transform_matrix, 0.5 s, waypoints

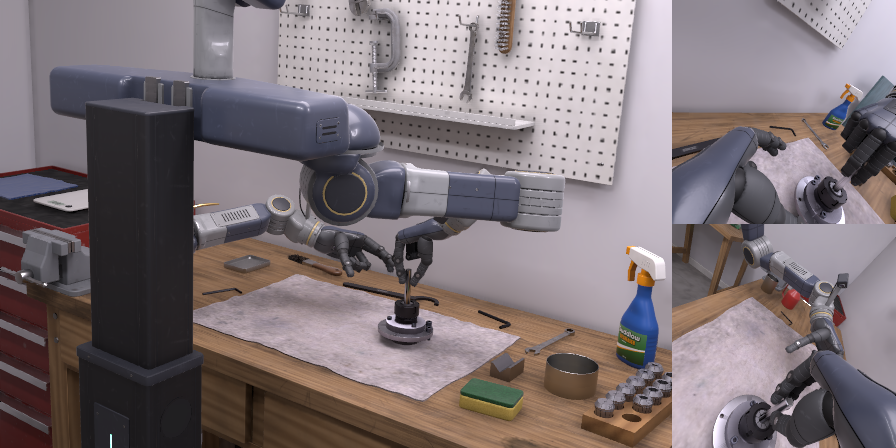R 483 -98 135, -6 11 -99, -4 99 11, 6, tips 14 32 124, 23 52 126, 6 54 125, -10 43 55, -22 42 50. L 524 20 118, -27 -84 -47, -95 30 0, 93, tips 15 7 124, 24 -101 125, 7 -101 125, -10 -40 66, -22 -39 59. Base. Camera -932 -956 677, 78 57 -26, 60 -80 4
right matrix: -0.997 -0.041 -0.059 0.483 -0.047 0.993 0.107 -0.098 0.054 0.109 -0.993 0.135; gripper: 0.006; thumb: 0.014 0.032 0.124; index: 0.023 0.052 0.126; middle: 0.006 0.054 0.125; ring: -0.010 0.043 0.055; little: -0.022 0.042 0.050
left matrix: -0.141 -0.953 -0.267 0.524 -0.446 0.302 -0.842 0.020 0.884 0.001 -0.468 0.118; gripper: 0.093; thumb: 0.015 0.007 0.124; index: 0.024 -0.101 0.125; middle: 0.007 -0.101 0.125; ring: -0.010 -0.040 0.066; little: -0.022 -0.039 0.059
base: 0.000 0.000 0.000

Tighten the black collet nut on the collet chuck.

right matrix: -0.997 -0.042 -0.060 0.483 -0.048 0.993 0.104 -0.098 0.056 0.107 -0.993 0.134; gripper: 0.051; thumb: 0.015 0.009 0.124; index: 0.023 0.077 0.126; middle: 0.006 0.081 0.125; ring: -0.010 0.041 0.060; little: -0.022 0.040 0.055
left matrix: -0.142 -0.953 -0.269 0.524 -0.445 0.304 -0.842 0.019 0.884 -0.001 -0.467 0.118; index: 0.024 -0.100 0.125; little: -0.021 -0.039 0.059
